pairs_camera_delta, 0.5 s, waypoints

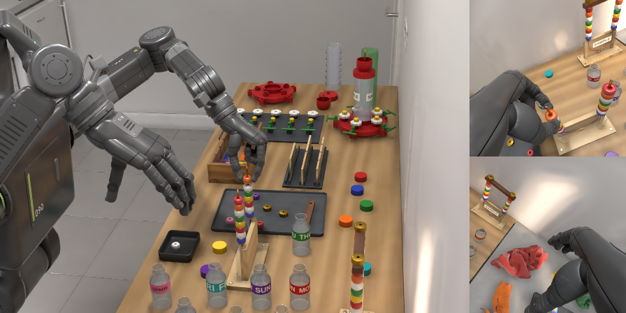R -124 59 956, 5 89 45, 98 4 -20, 96, tips 15 -12 123, 21 106 124, 4 106 125, -13 107 122, -28 104 102. L 29 43 1453, -2 99 13, -98 -5 20, 7, tips 16 -31 124, 15 -61 125, 7 -45 63, -10 -43 56, -22 -42 51. Base. Camera 914, -5 -89 -46

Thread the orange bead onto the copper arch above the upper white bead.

R: position x=+0 y=+0 z=+0 | L: position x=+0 y=+5 z=+3 rotation rx=+0.0 ry=+0.1 rz=-0.1 grip=-7 thumb thumb_x=+0 thumb_y=-4 thumb_z=-1 index index_x=+1 index_y=+3 index_z=-1 middle middle_x=+0 middle_y=+0 middle_z=+1 ring ring_x=+0 ring_y=+0 ring_z=+0 little little_x=+0 little_y=+0 little_z=+0 | base forward=+0 left=+0 turn_left=+0.0
